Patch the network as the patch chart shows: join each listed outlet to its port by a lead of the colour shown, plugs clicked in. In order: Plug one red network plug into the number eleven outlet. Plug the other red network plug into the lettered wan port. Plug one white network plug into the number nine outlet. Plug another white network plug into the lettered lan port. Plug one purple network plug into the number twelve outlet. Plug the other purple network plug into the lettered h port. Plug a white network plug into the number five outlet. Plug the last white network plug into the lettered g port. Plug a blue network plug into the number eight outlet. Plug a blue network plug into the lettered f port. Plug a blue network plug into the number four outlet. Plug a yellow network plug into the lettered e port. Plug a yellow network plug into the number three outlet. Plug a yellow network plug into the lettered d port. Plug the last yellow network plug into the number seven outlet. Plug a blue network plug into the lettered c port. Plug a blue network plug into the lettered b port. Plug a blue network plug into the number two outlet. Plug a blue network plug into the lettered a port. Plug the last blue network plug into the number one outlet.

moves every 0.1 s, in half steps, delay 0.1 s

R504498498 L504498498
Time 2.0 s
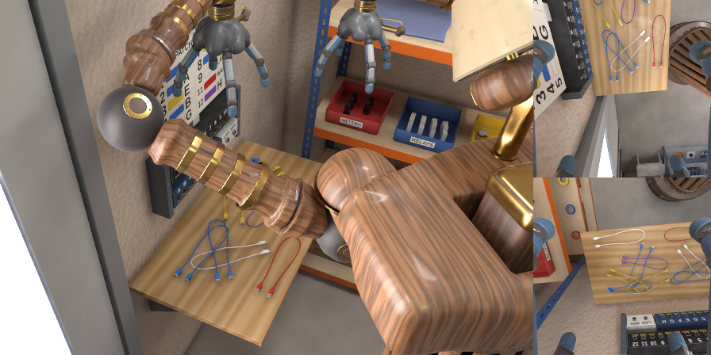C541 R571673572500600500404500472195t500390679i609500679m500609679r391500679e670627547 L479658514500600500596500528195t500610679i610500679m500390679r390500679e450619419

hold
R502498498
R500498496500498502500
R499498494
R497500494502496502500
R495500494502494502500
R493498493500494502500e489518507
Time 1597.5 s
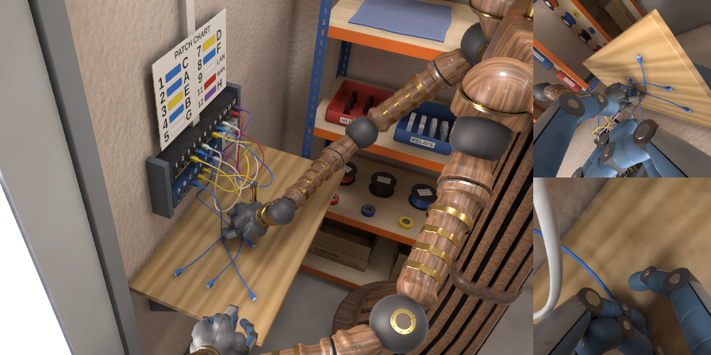C541 R484807536445571544563570467000t500521649i524500679m500475604r475500679e592737582 L494764416527552581484586451000t500467616i520500679m499508648r480500679e575703381

hold
Rt500505492 Lt500499505
R502498500
R500498500
R498498500t500505494
R494498501 Lt500499503
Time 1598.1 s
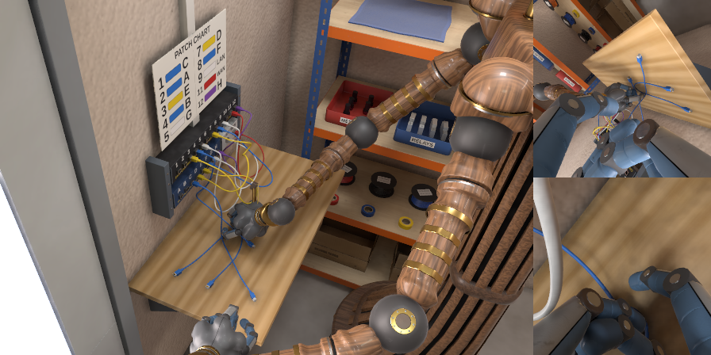C541 R484807536444571544563570467000t500521648i524500679m500476604r475501679e592737582 L494764416527552581484586451000t500467616i520500679m499508648r480500679e575703381

R492498501t500505495
R494498501t500505496
Rt500505495 Lt500499504
hold
R502496502t500505492 Lt500499505
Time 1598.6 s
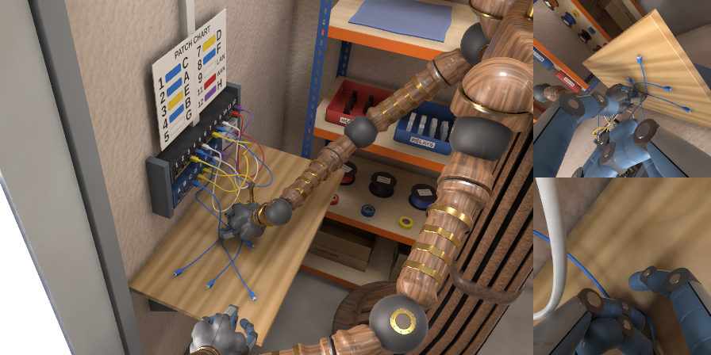C541 R482807536445571544563570467000t500521650i524500679m500476605r475500679e590736581 L494764416527552581484586451000t500467616i520500679m499508648r480500679e575703381

hold
hold
Rt500505494
Ri493500500r506499500 Lt500499503
Rt500505495i492500500r508499500
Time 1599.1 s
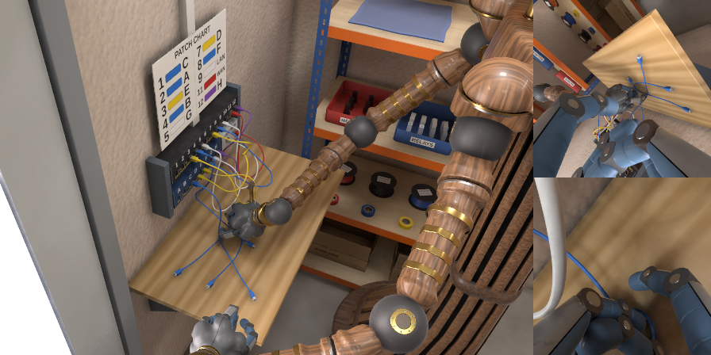C541 R482807536444571544563570467000t500521648i524500679m500475604r475501679e590736581 L494764416527552581484586451000t500467616i520500679m499508648r480500679e575703381

Rt500505496i492500500r508500500
Rt500505495i492500499r508500499
Ri492500499r508500499 Lt500499504
Rt500505492i491500498r508500498 Lt500498505
Rr507500498 Lt500498506
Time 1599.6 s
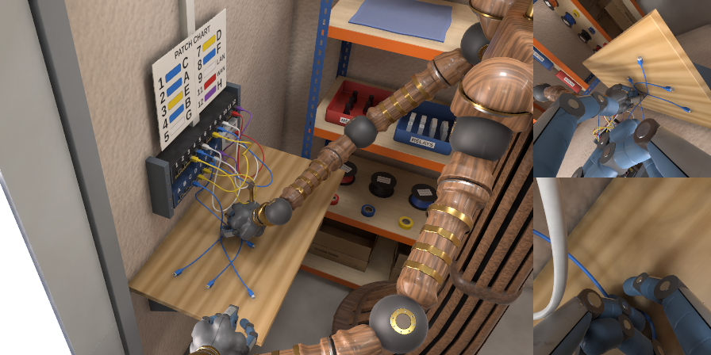C541 R482807536444571544563570467000t500521649i514500679m500476605r485500679e590736581 L494764416527552581484586451000t500467616i520500679m499508648r480500679e575703381

Rt500505493
hold
Rt500505495 Lt500499503
Rt500505494 Lt500500503m501509491
Rt500505491
Rt500505492 Lt500499504
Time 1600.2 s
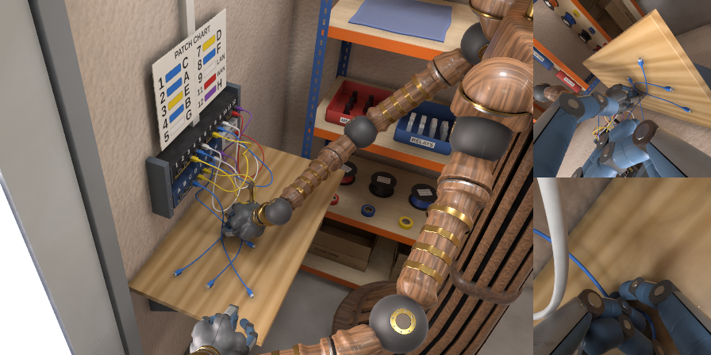C541 R482807536444571544563570467000t500521648i509500678m500476605r491500678e590736581 L494764416527552581484586451000t500467616i520500679m499508649r480500679e575703381

Rt500505492 Lm500509492
Lt500499505
R506496499t500505494 Lt500499506
R514494497498500502500t500505495
R522492494t500505495
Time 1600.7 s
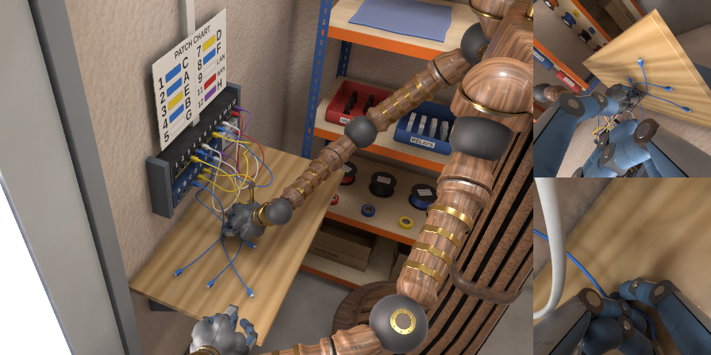C541 R482807536444571544563570467000t500521646i509500678m500476604r491500678e590736581 L494764416527552581484586451000t500467616i520500679m499508648r480500679e575703381

R529488491t500505495 Lt500499503
R537484485500500502500t500505496
R543482482t500505495
R546480480500502504500t500505492 Lt500499504
R550478477498502504500t500505492
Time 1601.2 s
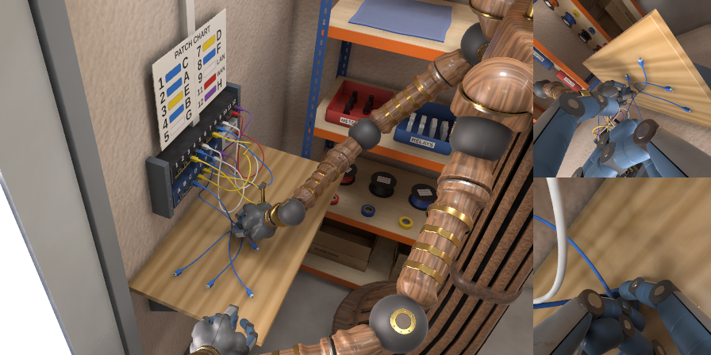C541 R492803531443570543561571466000t500521648i509500678m500476605r491500678e595740583 L494764416527552581484586451000t500467616i520500679m499508648r480500679e575703381

R554476475494504505500t500505492 Lt500499505
R556476473493506507500
R554474473491508507500t500505494
R552472473489512507500
R546472474487514509500t500505495 Lt500499503
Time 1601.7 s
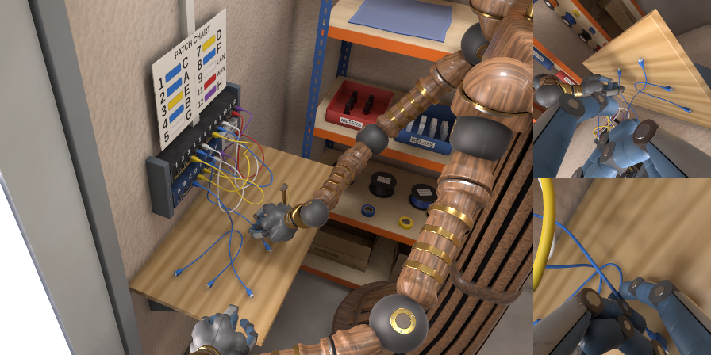C541 R506796524441570540555571457000t500521646i509500678m500476604r491500678e603745584 L494764416527552581484586451000t500467616i520500679m499508648r480500679e575703381

R538472477483514512500t500505495
R530470481477518512500t500505496
R525470484475520512500t500505495 Lt500499504
R523470484473520514500t500505492
R521470484473520514500t500505492 Lt500499505
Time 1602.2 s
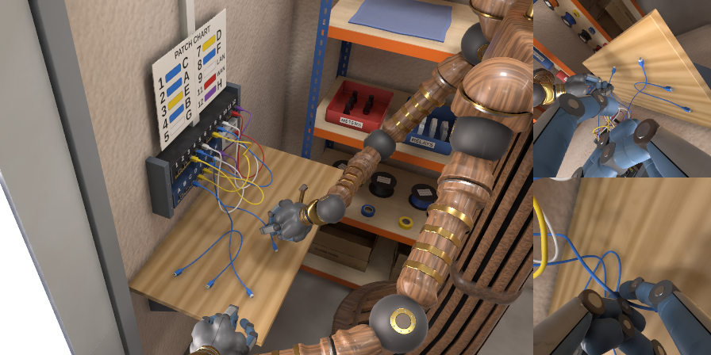C541 R515789517440571536539565435000t500521648i508500678m500476605r491500678e609749582 L494764416527552581484586451000t500467616i520500679m499508648r480500679e575703381

R517470484473520512500t500505492
R513472487473520512500
R509472489473520512500
R507472491471522511500t500505494 Lt500499503
R503472494471522511500t500505495
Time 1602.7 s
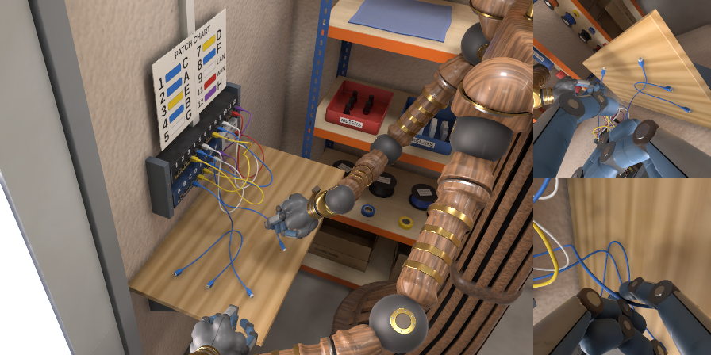C541 R518781513437573528517548414000t500521646i508500678m500476604r491500678e615753580 L494764416527552581484586451000t500467616i520500679m499508648r480500679e575703381

R503474494473520510500t500505496
R503476494475518508500t500505496
R503478494476516506500 Lt500499504
R502482496480512506500t500505491 Lt500499505
R502488498486510505500t500505492 Lt500498506
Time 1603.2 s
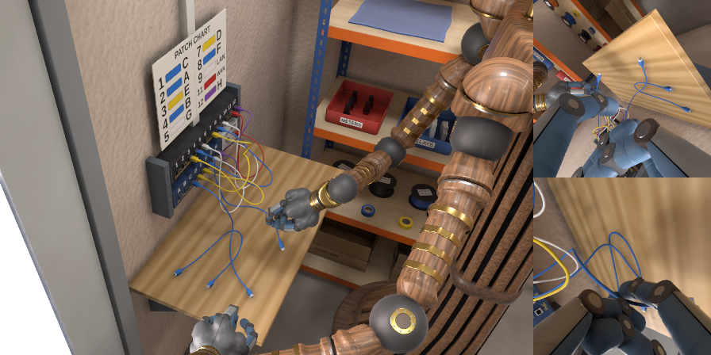C541 R518775511436574521498525403000t500521648i508500678m500476605r491500678e618754579 L494764416527552581484586451000t500467616i520500679m499508648r480500679e575703381

R502492500492506503500t500505492
hold
Lt500499503
Rt500505494 Lt500500503m501509491
Rt500505495
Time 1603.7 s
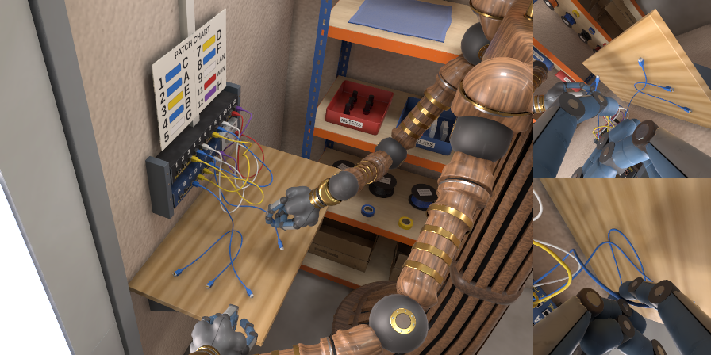C541 R518773510436574520494520402000t500521646i508500678m500476604r491500678e619755578 L494764416527552581484586451000t500467617i520500679m499507649r480500679e575703381

Rt500505496 Lt500499504
Rt500505496 Lm500509492
L505500512t500499505
Rt500505491 L508506523t500499506
Rt500505492 L512514541
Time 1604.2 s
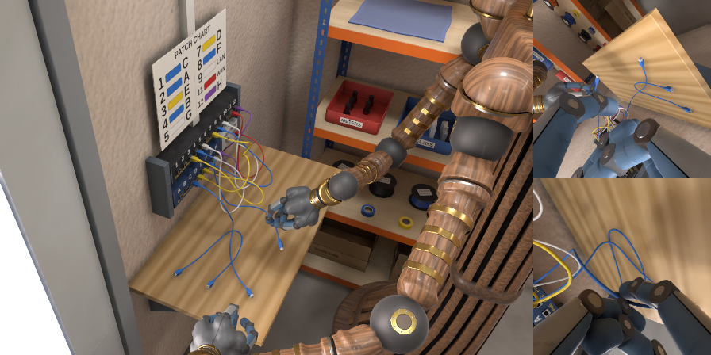C541 R518773510436574520494521402000t500521649i508500678m500476605r491500678e619755578 L494765417527552581484586451000t500467616i520500679m499508648r480500679e575704381

Rt500505492 L515518557
L518524573t500499503
L519530583500498502500
Rt500505494 L522534590
Rt500505495 L522532590t500499504
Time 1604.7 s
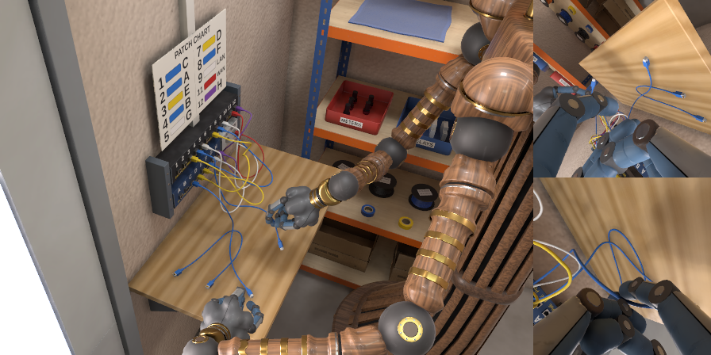C541 R518773510436574520494521402000t500521646i508500678m500476604r491500678e619755578 L498772436526552581484585450000t500467616i520500679m499508648r480500679e581711383

Rt500505496 L522532590
Rt500505496 L520532591t500499505
L520532591
Rt500505492 L520532589e507538532
L519528581
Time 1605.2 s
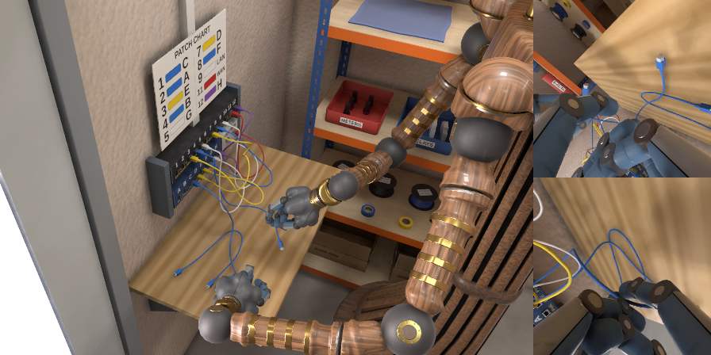C541 R518773510436574520494521402000t500521649i508500678m500476605r491500678e619754578 L503782461526552581484585451000t500467616i520500679m499508648r480500679e585721388

Rt500505492 L516524569t500499503
Rt500505493 L512518549
L511512535
Rt500505494 L508504519t500499504
Rt500505495 L505500506
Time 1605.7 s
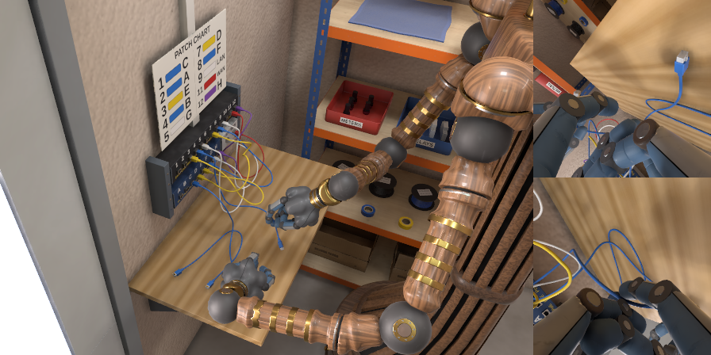C541 R518773510436574520494521402000t500521646i508500678m500476604r491500678e619754578 L506788476526552581484586451000t500467616i520500679m499508648r480500679e586728394

Rt500505496 Lt500499505
Rt500505496
R504500502e490496505 Lt500499506
R504506502502498500500t500505492
R502514502 Lt500499503
